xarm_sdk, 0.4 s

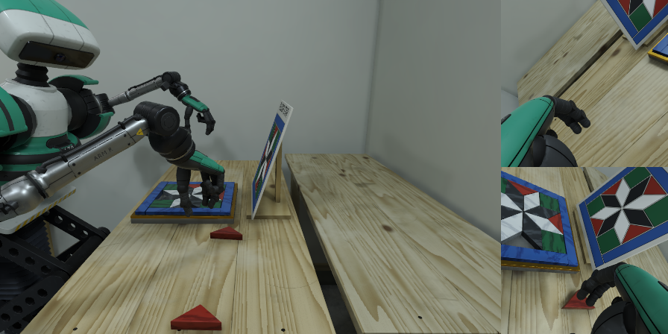R 504 -160 893, 0 0 -100, 57 82 0, 42, tips 15 19 125, 24 76 125, 6 76 126, -10 40 66, -21 39 59. L 409 430 954, 0 0 -100, -98 17 0, 60, tips 15 -9 124, 24 -84 125, 7 -85 126, -10 -40 66, -21 -39 59. Base. Camera 616 -785 1155, -1 96 -27, 100 1 0
right.set_servo_cartesian([503.6, -159.7, 893.0, -179.9, 0.1, 145.2])
right.set_gripper_position(372)
right.move_thumb(14.7, 18.5, 124.6)
right.move_index(23.9, 75.5, 125.3)
right.move_middle(6.3, 75.5, 125.5)
right.move_ring(-9.9, 40.0, 65.8)
right.move_little(-21.0, 39.4, 59.2)
left.set_servo_cartesian([409.4, 429.7, 954.2, -180.0, 0.1, -100.0])
left.set_gripper_position(533)
left.move_thumb(15.2, -9.1, 124.3)
left.move_index(24.0, -84.1, 125.4)
left.move_middle(6.6, -84.5, 125.5)
left.move_ring(-10.0, -39.9, 65.8)
left.move_little(-21.2, -38.9, 59.2)
base.move(0.0, 0.0, 0.0)

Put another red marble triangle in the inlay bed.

right.set_servo_cartesian([507.6, -190.7, 901.6, -179.8, 0.0, 150.2])
right.set_gripper_position(373)
right.move_thumb(14.8, 18.8, 124.6)
right.move_index(23.9, 75.1, 125.3)
right.move_middle(6.3, 75.1, 125.5)
right.move_ring(-10.1, 40.1, 66.3)
right.move_little(-20.8, 39.4, 59.3)
left.set_servo_cartesian([409.5, 429.7, 954.2, -180.0, 0.1, -100.0])
left.set_gripper_position(531)
left.move_index(24.0, -84.3, 125.4)
left.move_middle(6.6, -84.8, 125.5)
left.move_ring(-10.0, -40.3, 65.6)
left.move_little(-21.0, -39.0, 58.6)
base.move(0.0, -0.1, 0.0)
